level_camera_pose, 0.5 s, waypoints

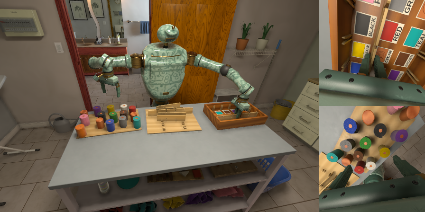R -308 460 880, 0 100 1, -90 -1 43, 110. L 581 624 885, 0 100 0, -20 0 98, 14. Base. Camera 1492, 1 53 85, 100 -2 0
R423615470500600501410499543110 L645656471500600500480500598014 B500500500

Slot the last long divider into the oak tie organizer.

R423615470500600501410500545110 L645653471500600500479500598011
